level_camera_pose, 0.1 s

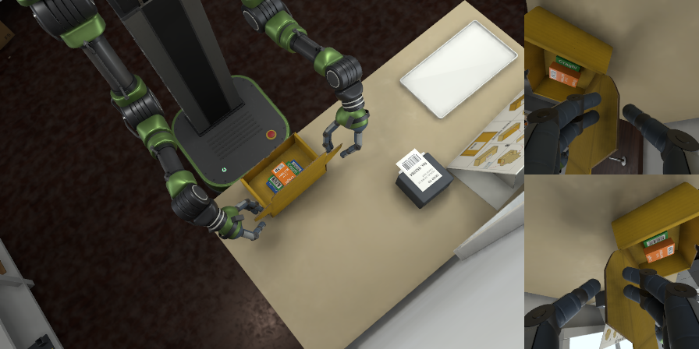R -205 1362 319, 57 77 28, -30 -12 95, 25, tips 0 -21 145, 12 21 147, -12 21 147. L 26 1363 514, -38 77 -52, 88 13 -46, 25, tips 0 21 146, 12 -20 147, -12 -21 147. Base. Camera 2334, -13 94 31, 99 14 0
R449841330557577528470488595025t500500500i500500500m500500500 L506841378462577448588513454025t500500500i500500500m500500500 B500500500

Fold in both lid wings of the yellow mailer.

R449841330557577528470488595020t500503501i500495500m500495500 L506841378462577448588513454019t500495500i500506500m500505500
